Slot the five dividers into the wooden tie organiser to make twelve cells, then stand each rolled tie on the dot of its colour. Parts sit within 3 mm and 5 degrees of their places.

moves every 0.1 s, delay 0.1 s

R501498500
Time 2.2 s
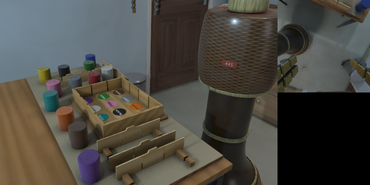C526 R508548583500600500416500554132e567399546

B501499496
B504495486
B507489472
B511483458
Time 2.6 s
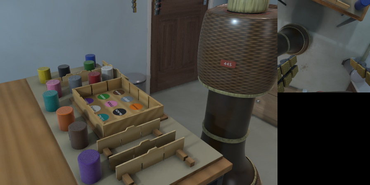C526 R508547586500600500417500556132e566400546

R499500500 B514479445
B516475436
B517472429
B519471424
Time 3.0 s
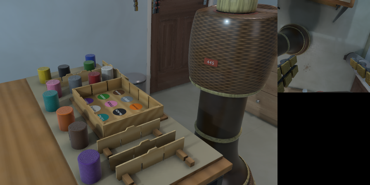C526 R509548603500600500427500569132e560400555

B519470422
B518471425
B517472430
B516476437
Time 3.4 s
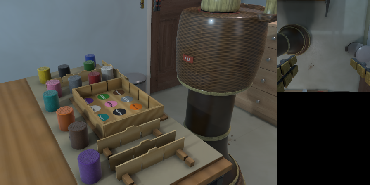C526 R515548626500600500444500583132e555400567

B514479446
B511484458
B507489472
B503495487
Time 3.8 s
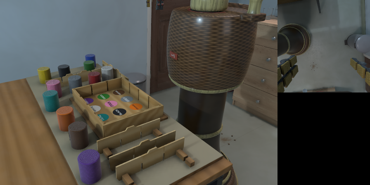C526 R522548641500600500457500590132e553399577

hold
hold
hold
hold
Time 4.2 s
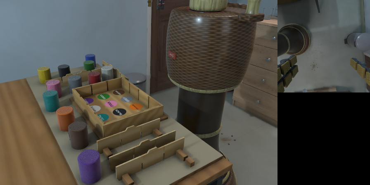C526 R524547641500600500458500591132e553399579

hold
hold
hold
hold
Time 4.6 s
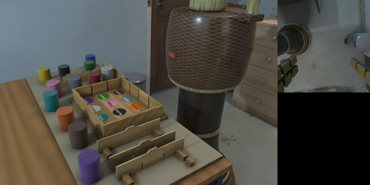C526 R523548642500600500458500591132e552400579

R499500495500498500460
R495502490500496500460
R490505480500492500460
R485508472500487500500
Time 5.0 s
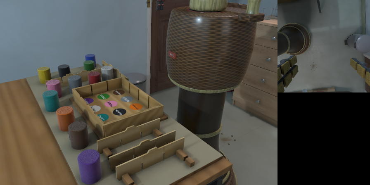C526 R522549639500600500454500589132e552399578

R480511463500483500500
R477512459500482501460
R477514456500481501460
R477514457500481500460
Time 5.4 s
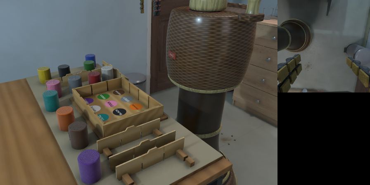C526 R513554623500600501434500575113e547399573

R477513458499481500460
R477514458499481501460
R477514458499480501460
R477514456499480501460
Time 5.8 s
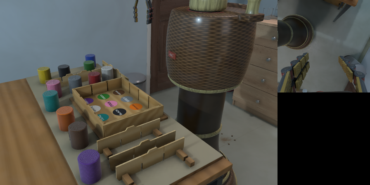C526 R503560606501600501416500554076e540400567

R476513457499481501460
R477513457499481501460
R478514457499481501463
R477514457499481501500
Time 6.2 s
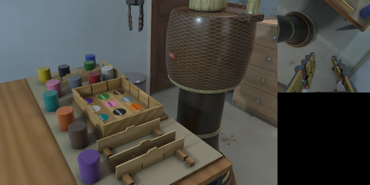C526 R493567587501600501404500528040e531403561

R477514457499481501500
R476513458499480501500
R477513457499480500500
R476513458499481501500
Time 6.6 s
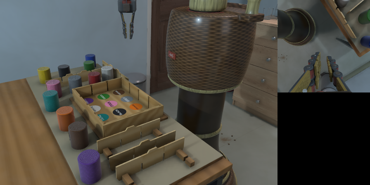C526 R484573569501600501400501500017e522407553

R476514457499481501500
R476514457499481501500
R476514457499481501500
R477515459499481501500
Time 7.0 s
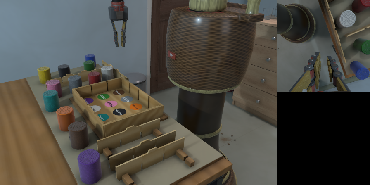C526 R474580551501600501404501472017e512412544

R479516463499483501500
R483516469499486501500
R489513480499491501500
R494510489499495501500
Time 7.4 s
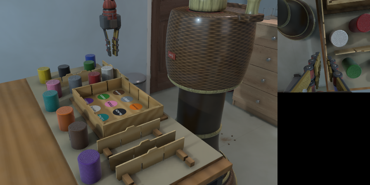C526 R466587536500600501413501451017e503419534

hold
hold
R501498500
R501499500500500500500
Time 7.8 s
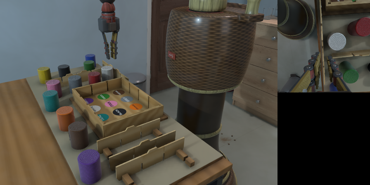C526 R465589535500600500414500448017e501421533

hold
hold
hold
hold
R502497499
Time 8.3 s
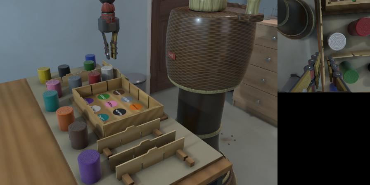C526 R464589535500600500414500448017e501422533

R502496499
hold
hold
hold
R502504500
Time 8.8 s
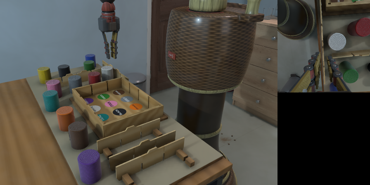C526 R465589535500600500414500448017e501421533

R502512500
R503524500
R503533499
R503539499
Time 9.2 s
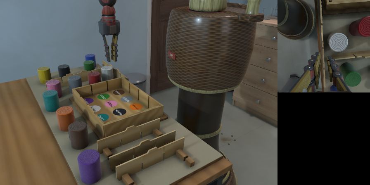C526 R465594535500600500414500448017e498425533

R502538500
R502528500
R502516500
R502506499
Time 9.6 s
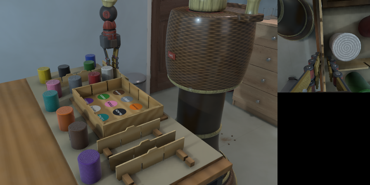C526 R465610535501600500414501448017e491439534

hold
hold
hold
R501498500500500500483
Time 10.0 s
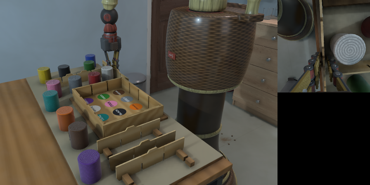C526 R466612535500600500414500448017e490440534

hold
hold
hold
hold
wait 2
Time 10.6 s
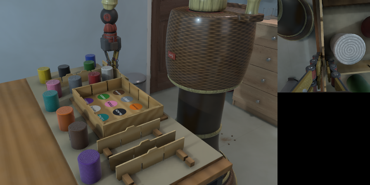C526 R466612535500600500414500448007e490440534

hold
hold
hold
R501497500
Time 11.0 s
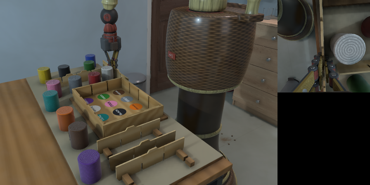C526 R466612535500600500414500448003e490440534

R501492500
R501485500
R501472499
R501460498
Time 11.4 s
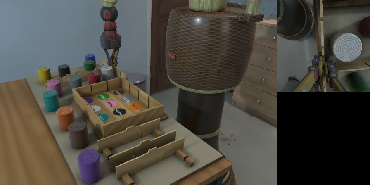C526 R466608535500600500414500448003e491438534

R503454491
R506457481
R508467466500499500500
R509478453
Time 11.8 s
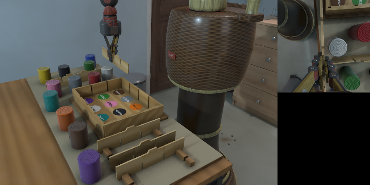C526 R467590530499600500414500448003e500423530

R512490446
R512498443
R513503443
R513503444
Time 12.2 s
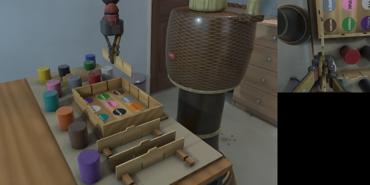C526 R471587507499600501415500448003e505418516

R513504444499499500500
R512504444
R512505444
R512506445
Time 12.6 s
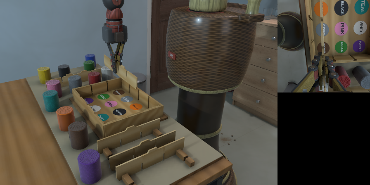C526 R477589484499600501415500447003e508420499

R511508450498499499500
R509509457
R506510471
R504509485
